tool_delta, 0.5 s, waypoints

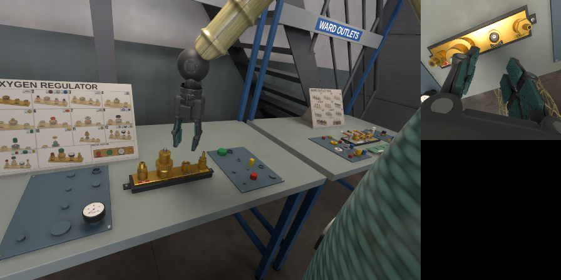R -37 288 545, 0 100 0, 98 0 -18, 46. Camera 1334, 6 45 89, 99 -14 0

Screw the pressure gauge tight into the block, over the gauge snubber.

R454468499501500389516
